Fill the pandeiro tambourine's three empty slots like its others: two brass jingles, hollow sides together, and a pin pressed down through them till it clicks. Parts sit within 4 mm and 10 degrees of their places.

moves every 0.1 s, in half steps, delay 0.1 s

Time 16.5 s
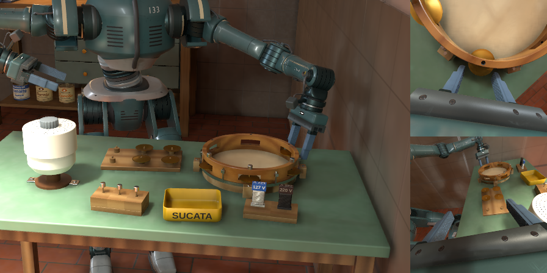C521 R406597618593536505506497400110e312564675 L569642606478597490457500590056e559591684

L504500501
hold
L500500500500500500478
hold
hold
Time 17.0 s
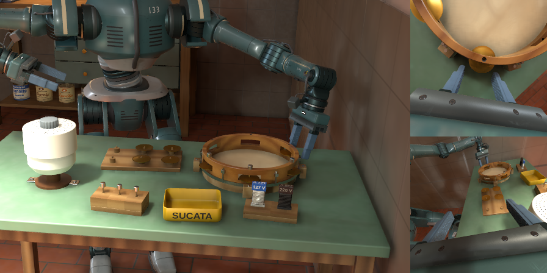C521 R406598618593536505506497400110e312564675 L570642607478597490457500591052e559591684

hold
hold
hold
L498500499
L494500498
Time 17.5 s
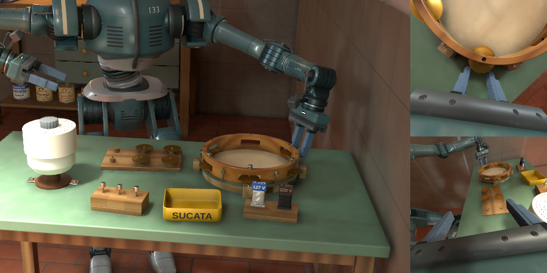C521 R406598618593536505506497400110e312564675 L570642607478597490457500590034e559591684

L495500496
hold
hold
hold
L498500499
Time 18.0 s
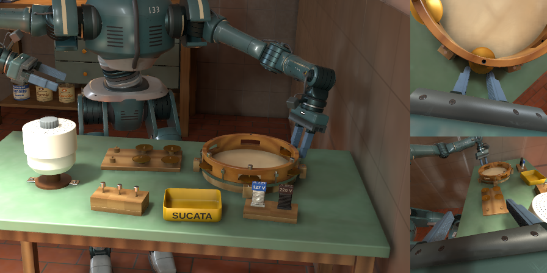C521 R406598618593536505506497400110e312564675 L569642606478597490457500590034e559591684

hold
L498500499
L500498500
L509488505
L518470508
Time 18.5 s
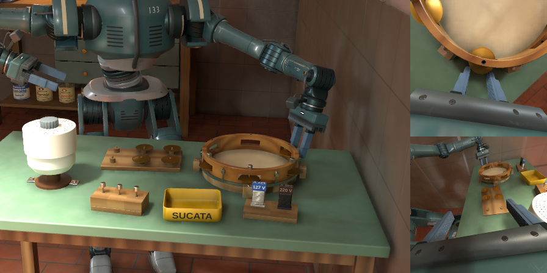C521 R406598618593536505506497400110e312564675 L569642606478597490457500590034e559591684

L518442508
L508420507500500500525
L477422505500494500500
L444438503499486502500
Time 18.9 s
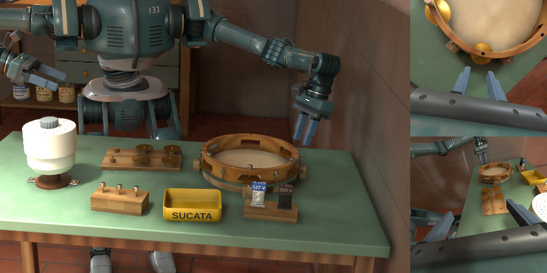C521 R406598618593536505506497400110e312564675 L572633608478597489457500590034e561586684

L415464502497480503500e508518520
L398484503496478505500e504530520
L390496502496476505500e501526515
L392500501496474505500
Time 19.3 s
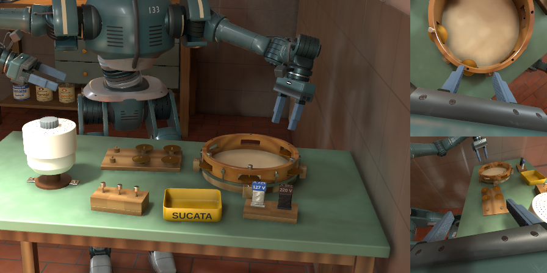C521 R406597618593536505506497400110e312564675 L555622608478596484446501584059e563589688

L390502502496474505500
L390500502496476505500
L388498502496476505500
L391500501496474505500
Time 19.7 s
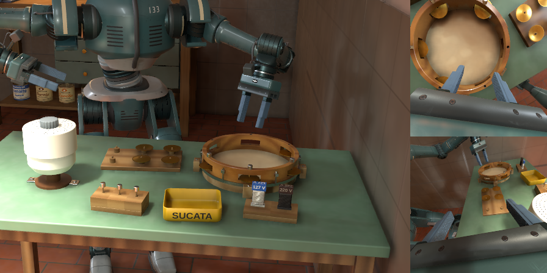C521 R406598618593536505506497400110e312564675 L532622608479595477432503573059e562593689

L392500501496474505500
L391500501496476505500
L392500501496476505500
L390500502496474505500
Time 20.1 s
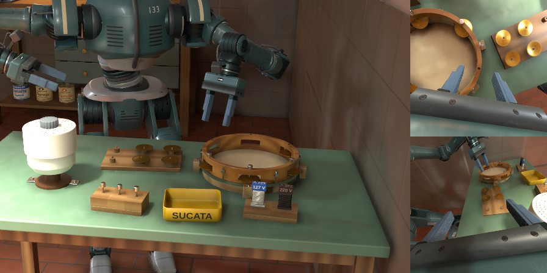C521 R406598618593536505506497400110e312564675 L509622608481594470419503559059e557596683

L392498503496474505500
L392500501496474505500
L393506499496476505500e430522450
L397516501497476503500
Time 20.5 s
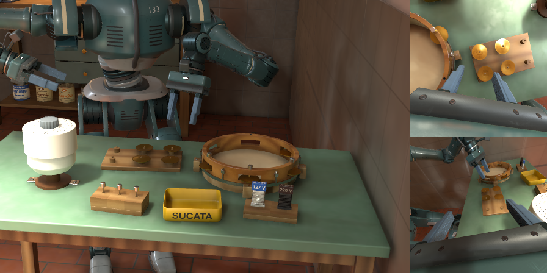C521 R406598618593536505506497400110e312564675 L486622608485592464410502543059e546600673

L411538501497478503500
L429554500497482503500
L458556501
L481542500499496502500
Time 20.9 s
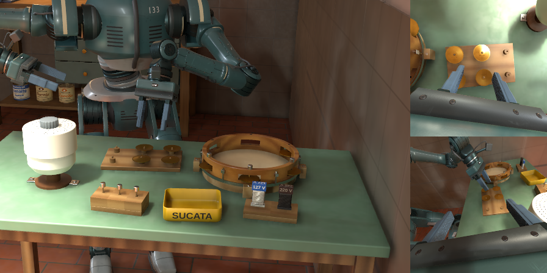C521 R406598618593536505506497400110e312564675 L466629607489591460404501528059e532606666

L496524501
hold
hold
hold
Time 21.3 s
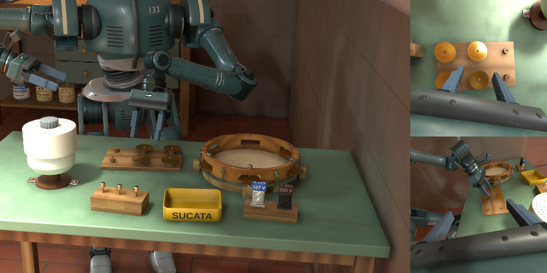C521 R406598618593536505506497400110e312564675 L464635608489591459404500527059e531608667

L500502485
L498508468
L496516448
L494522441500502500500
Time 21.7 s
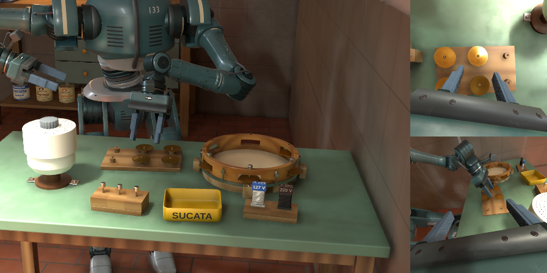C521 R406598618593536505506497400110e312564675 L464636603489591459404500527059e529608666

L495530456
L498534480
L500532494
L501524498
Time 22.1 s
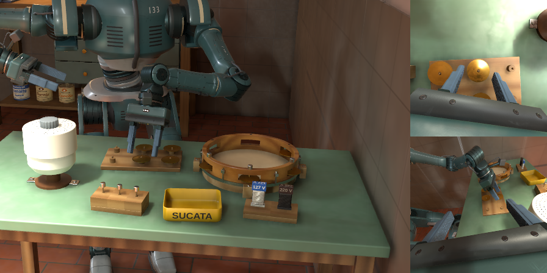C521 R406598618593536505506497400110e312564675 L463643595489591460404500528059e526608664

L500514500
hold
hold
L499500502500500500486
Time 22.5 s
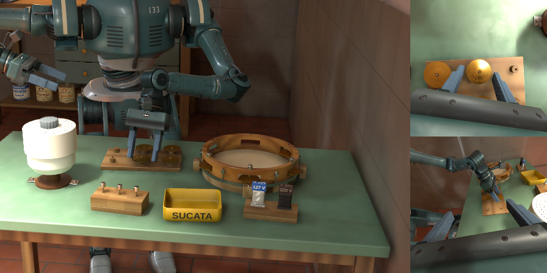C521 R406598618593536505506497400110e312564675 L463645595489591459404500528059e526609665

hold
L500500500
hold
L500498500
L500486500
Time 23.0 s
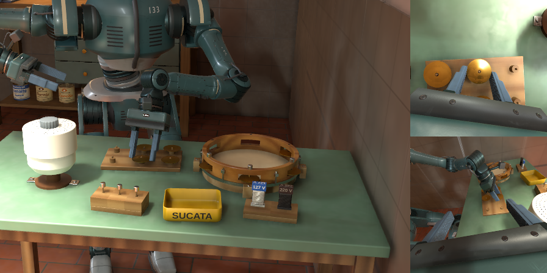C521 R406598618593536505506497400110e312564675 L463645595489591459404500528048e526609665

L501472504
L502468528
L502474553
L503484568
